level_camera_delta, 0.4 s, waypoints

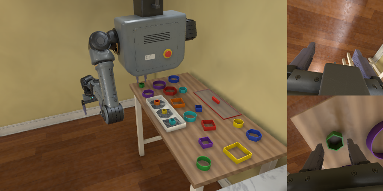R -58 834 1674, 0 100 0, 99 0 13, 57. L -367 781 1168, 0 100 0, 92 0 39, 94. Base. Camera 1753, -2 51 86, 100 5 0

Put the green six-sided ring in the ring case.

R500527499500500500500 L500500500 B500500500
